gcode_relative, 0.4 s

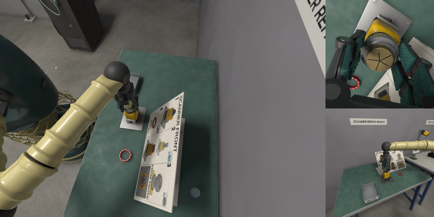R 687 -242 146, 0 0 -100, 100 -2 0, 53. Camera 792 -607 813, 7 44 -89, 99 -12 2

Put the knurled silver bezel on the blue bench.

G91 G1 X0.2 Y-1.2 Z11.9 A0.0 B0.0 C0.0 S43.3
